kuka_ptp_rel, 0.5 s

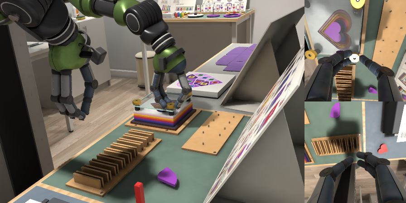R joints 5 -9 105 40 -98 91, 406 -177 172, 0 0 -100, -1 -100 0, 7, tips 0 -13 145, 12 11 146, -12 11 146. L joints -18 -7 89 -13 -45 -159, 455 119 81, -2 0 -100, 100 -5 -2, 17, tips 0 18 145, 12 -15 146, -12 -17 146. Torso joints 827. Base. Camera 850 -637 414, -48 80 -36, 87 49 -8

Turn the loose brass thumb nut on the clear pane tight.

R: GRIP(6.7)
L: PTP_REL {A1 -5.88, A2 6.06, A3 -5.97, A4 -21.99, A5 -28.39, A6 56.19}
L: GRIP(29.6)
L: SET_thumb({thumb_x 0.0, thumb_y 7.2, thumb_z 0.6})
L: SET_index({index_x 0.0, index_y -7.4, index_z 0.3})
L: SET_middle({middle_x 0.0, middle_y -6.0, middle_z 0.4})
